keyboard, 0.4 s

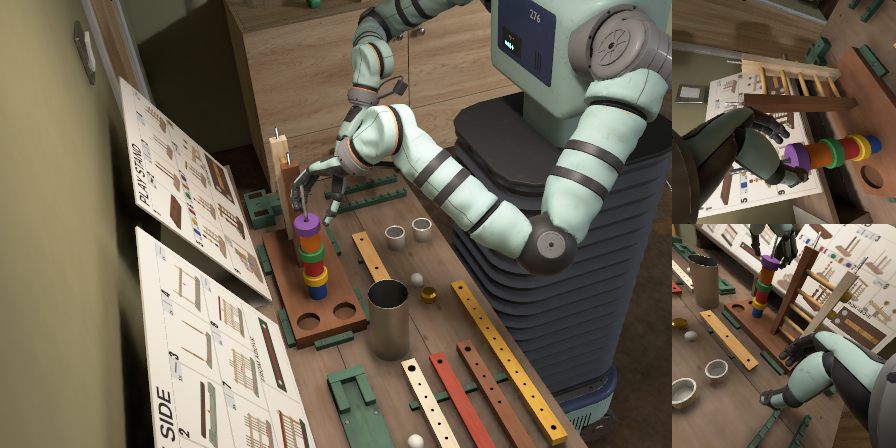R -11 732 1061, 23 94 -26, -83 5 -56, 49, tips 13 8 105, 18 71 105, 3 70 105. L -99 667 832, -40 82 -40, 73 2 -68, 47, tips 12 -7 104, 18 -66 105, 3 -68 106. Base. Camera 882, -6 64 77, 100 9 0

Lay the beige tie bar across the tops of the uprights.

R> d7 f32 s90 i8 e8 j5 L> d44 r16 w5 i5 q2 l1 z10 index 0 -3 0 middle 0 -2 0
